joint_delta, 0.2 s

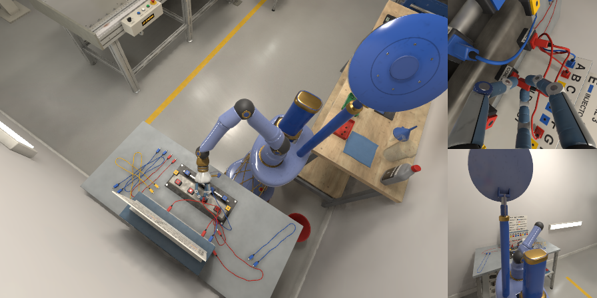R joints 80 42 38 111 52 42 -109, 509 -203 132, 67 50 -55, 62 5 79, 16, tips 0 -17 146, 15 6 149, -10 10 148. Torso joints 559. Base. Camera 660 -78 1315, -35 -15 -92, -54 84 7

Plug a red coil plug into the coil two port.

R499507499500500494494485i486498495m511497495 B500500500
